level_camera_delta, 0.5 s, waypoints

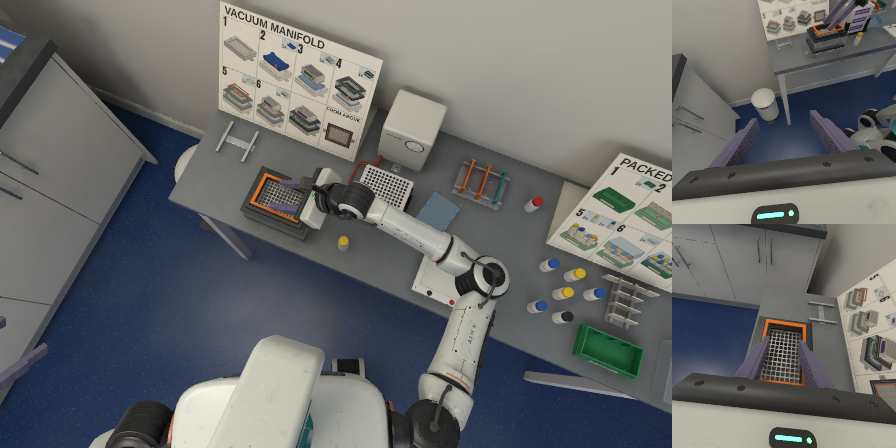R -132 1011 359, -68 68 28, 39 1 92, 52. L -617 892 22, 35 70 62, 87 0 -49, 95. Base. Camera 1136, 0 96 27, 100 0 0

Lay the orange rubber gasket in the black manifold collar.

R499515500500500500503 L500500500 B500500500
